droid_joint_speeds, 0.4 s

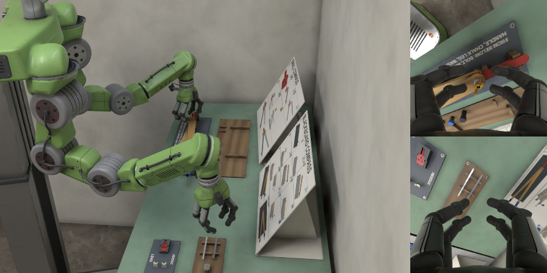R joints 28 -16 78 59 120 157 70, 466 -365 123, 12 7 -99, 94 31 14, 29, tips 18 -23 147, 18 22 147, -18 22 147, -18 -23 147. L joints 26 -5 64 51 55 -141 -107, 484 392 49, 1 0 -100, 72 69 0, 40, tips 18 28 131, 18 -28 131, -18 -28 131, -18 27 130. Torso joints 681. Base. Camera 292 -1435 1035, 12 85 -51, 99 -16 -4

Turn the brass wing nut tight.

[0.00, 0.00, 0.00, 0.00, 0.00, 0.00, 0.00, 0.77, 0.000, 0.000, 0.000, 0.000, 0.000, 0.000, 0.000, 0.000, 0.000, 0.000, 0.000, 0.000, -0.06, -0.24, 0.43, -0.33, -0.15, 0.23, 1.99, 0.68, 0.000, 0.000, 0.000, 0.000, 0.000, 0.000, 0.000, 0.000, 0.000, 0.000, 0.000, 0.000, 0.000, 0.000, 0.000, 0.000]
